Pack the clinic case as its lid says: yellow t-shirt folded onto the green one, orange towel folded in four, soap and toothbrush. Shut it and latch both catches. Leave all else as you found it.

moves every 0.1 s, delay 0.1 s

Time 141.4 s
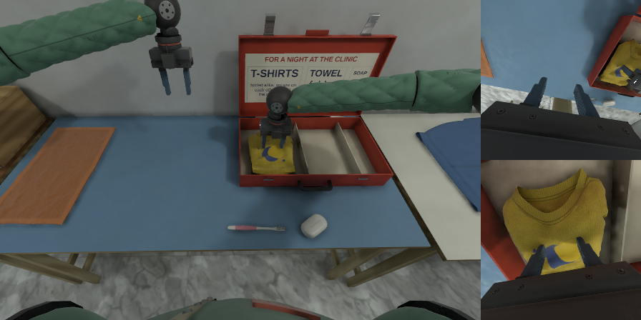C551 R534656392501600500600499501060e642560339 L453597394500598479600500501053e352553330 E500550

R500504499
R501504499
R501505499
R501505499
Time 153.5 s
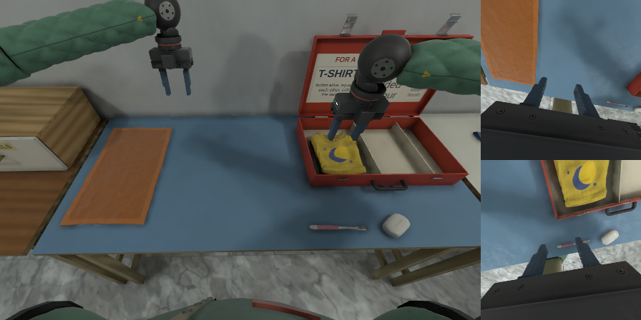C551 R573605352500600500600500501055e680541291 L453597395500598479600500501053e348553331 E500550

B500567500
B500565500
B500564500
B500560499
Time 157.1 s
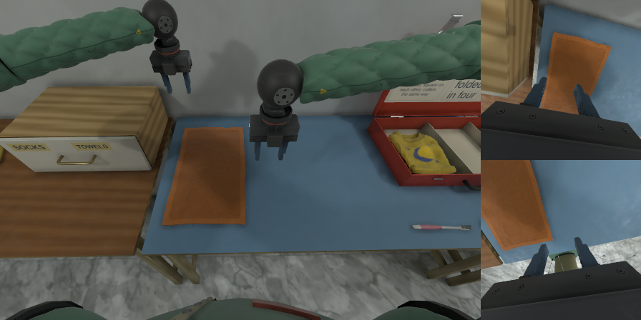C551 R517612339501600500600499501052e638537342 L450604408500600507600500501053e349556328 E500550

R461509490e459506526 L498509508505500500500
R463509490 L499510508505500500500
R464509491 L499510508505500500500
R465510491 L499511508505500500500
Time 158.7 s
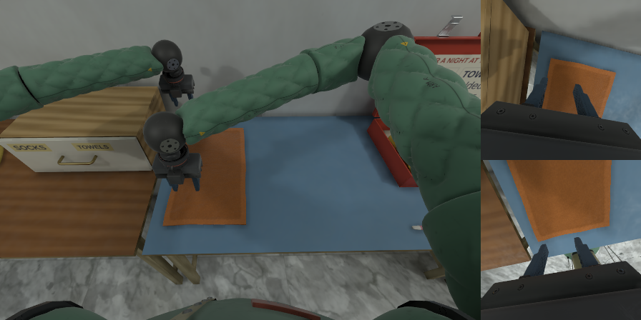C551 R461633328501600500600499501052e577552364 L447628423500597526600500501050e351567327 E500550

R481515497 L499519506e508508506
R483516497 L500519506
R485517496 L500522505
R486516497 L499521505
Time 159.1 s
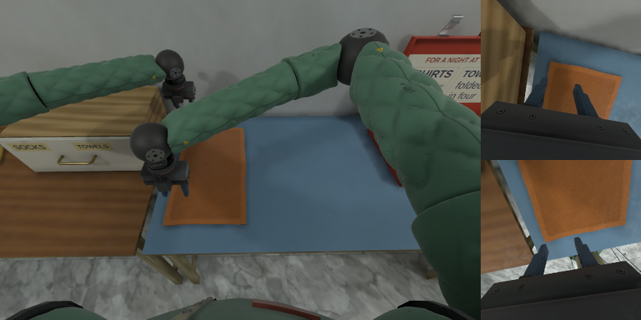C551 R454639327501600500600499501052e570556365 L446636426500597525600500501050e352569328 E500550

R488514498 L499519504
R491512498 L500516503
R493510498 L501513502
R495508498 L501510501
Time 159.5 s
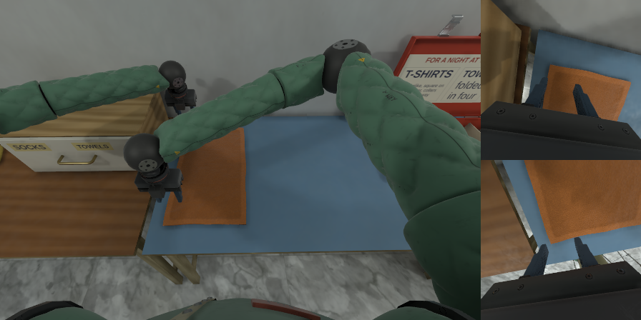C551 R448647326500600500600500501052e563562365 L446646428500597526600500501050e354574329 E500550

R496505498 L500507501
R498503499 L500504500
R500501499 L501501499
L501499499
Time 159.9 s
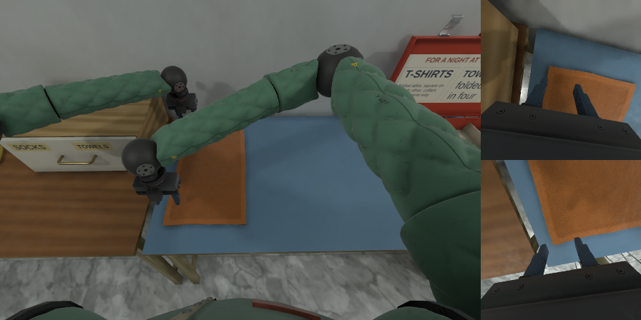C551 R446649326500600500600500501052e561563365 L445650429500597526600500501050e354575329 E500550

hold
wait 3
R502499500 L502498499
hold
L502498499
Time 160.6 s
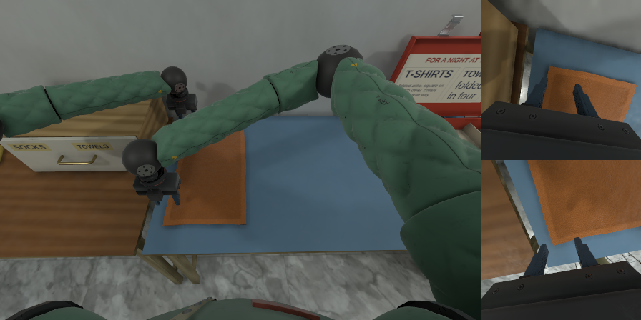C551 R447650326500600500600500501052e562563365 L446650429500597526600500501050e355575329 E500550

hold
hold
R501501498 L501500499
R501504498 L501502499
R501507499 L501506499
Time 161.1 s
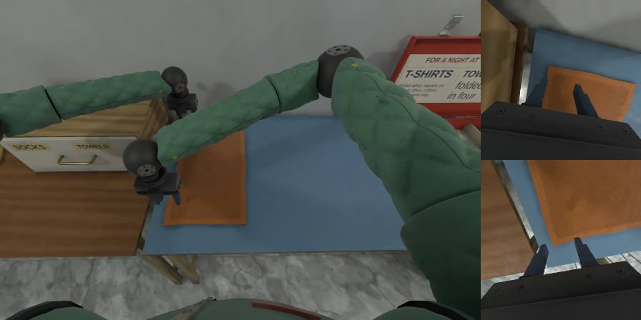C551 R447650326500600500600500501052e561564365 L446650429500597526600500501050e355576329 E500550

R501510499 L501509499
R501513498 L502513499
R501516498 L501516498
R501517498 L501517498e507509504
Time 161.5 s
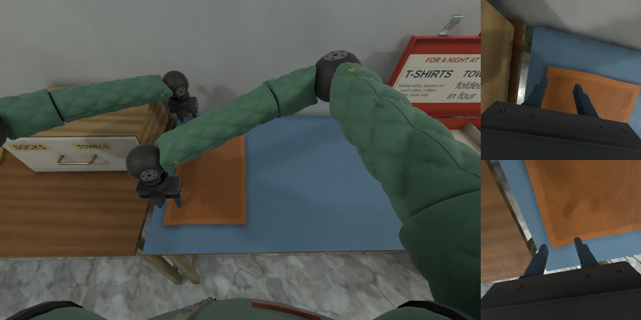C551 R447656326500600500600500501052e561568364 L446655429500597526600500501050e356579329 E500550

R501518498e499513498 L501517499e507508504
R501518497e497513498 L502516499
R501517497e498513498 L501516498
R501515498e499513498 L501514498
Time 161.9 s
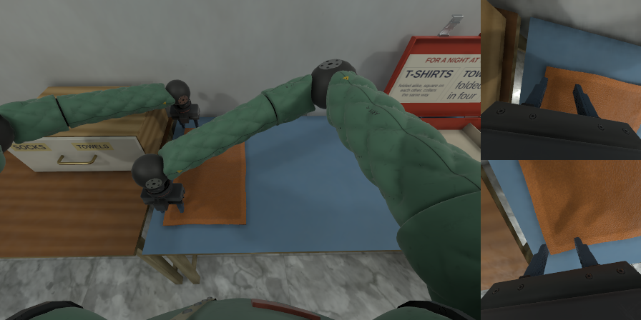C551 R447664325500600500600500501052e560573363 L446663429500597526600500501050e357581330 E500550

R501511498e499511498 L501511499
R501508498e500508499 L502508499
R501504499e500506499 L501504499
R501501499e500505499
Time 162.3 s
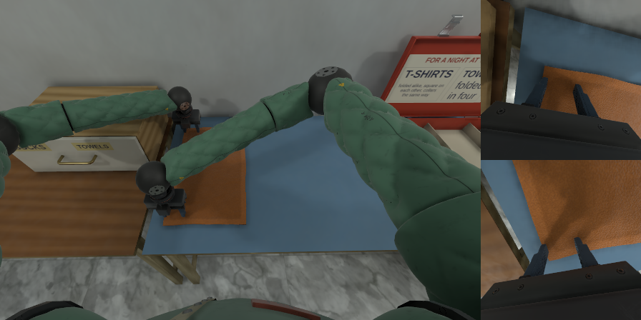C551 R447669325500600500600500501052e560575363 L446669429500597526600500501050e358583330 E500550

Re501501500
hold
hold
R500499499 L501499499
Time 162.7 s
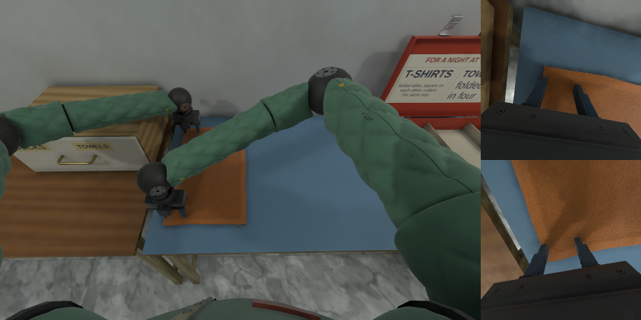C551 R447670325500600500600500501052e560575363 L446669429500597526600500501050e358583330 E500550

R500500499 L501500499
R501501499 L501501500
R501502499 L501501500
R501502499 L501501500
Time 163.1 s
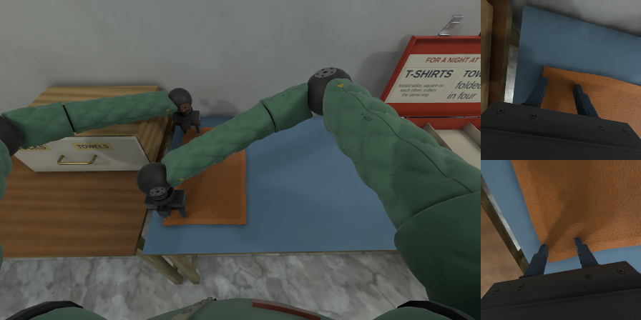C551 R447671325500600500600500501052e559576363 L446670429500597526600500501050e358584330 E500550

R501501499500500500497 L501501499
R502501499499501500493 L501501499501501501494
R503501499 L502501500
R503501499500500500490 L504501500500500500490
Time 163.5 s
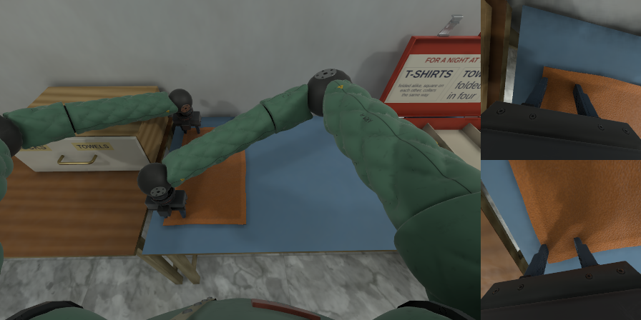C551 R447671325500600499600500500045e560576363 L446670429500596527600500500044e358584330 E500550

R504502499 L504501499
R504501499500500500493 L504501499500500500494
R505501499 L504502499
R504502499500500500495 L504502499500500500494
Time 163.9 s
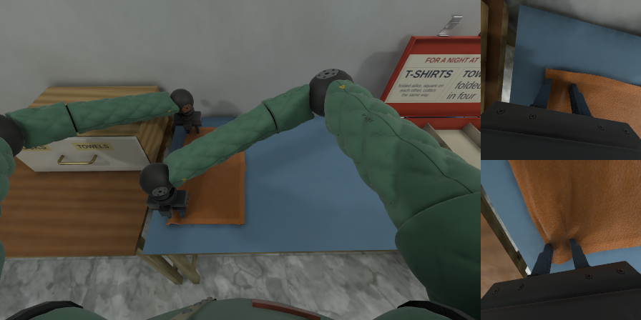C551 R448671325500600500600500500034e561576363 L447670430500596526600500500034e359584331 E500550

R504501499 L504501499
R505501499500500500495 L504501499500500500495
R505502499 L504501499
R505502499500500500494 L504501499500500500495
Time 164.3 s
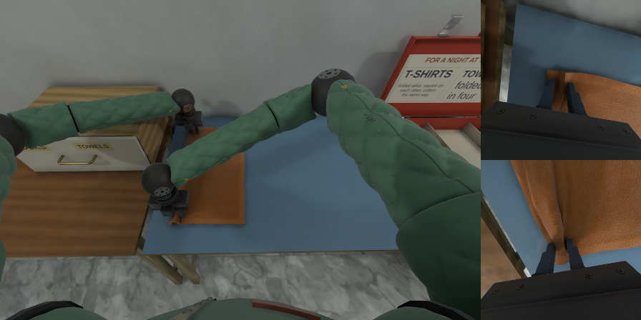C551 R449671325500600500600500501024e562576363 L449670430500597526600500501023e360585331 E500550

R505501499 L505501499
R504501499500500500495 L504501499500500500494
R504502499 L504502499
R505502499500500500493 L505502499500500500493
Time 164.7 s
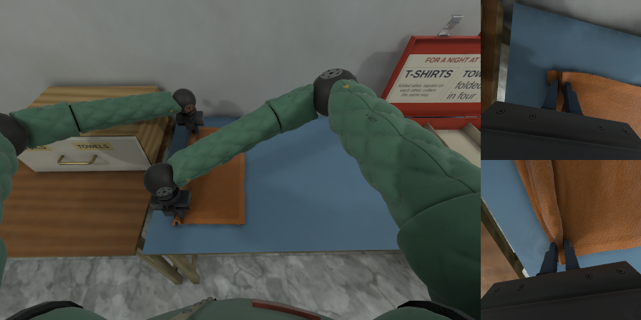C551 R450671325499600500600501501014e563576363 L450670430500597526600500501014e360585332 E500550

R507501498500500499493 L507501499500500500493
R507501498500500499495 L507502499
R505502499500500500495
L502501498
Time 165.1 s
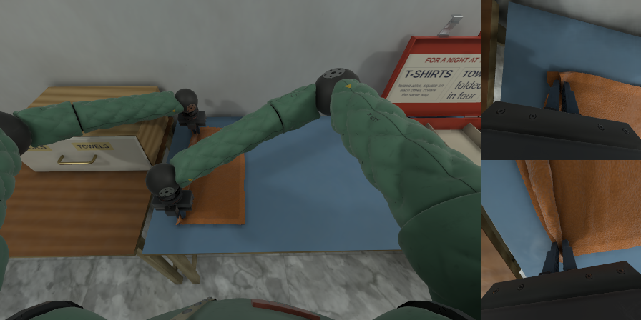C551 R452671325500600500600500501008e565576363 L452670430500597526600500501007e361585333 E500550

hold
hold
R502501499 L501502499
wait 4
R501500499 L501500499500500501500
R501498499499500501500 L501499499500500502500
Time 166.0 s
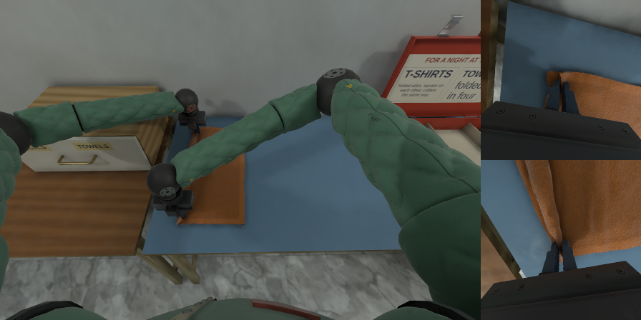C551 R452671325500600500600500501008e565576363 L452670430500597526600500501007e362585333 E500550

R502496499499500503500 L501497499500500503500
R502494498500500504500 L501494498500500503500
R502491498500500504500 L502491498501500504500
R503488499500500505500 L503488499501500506490
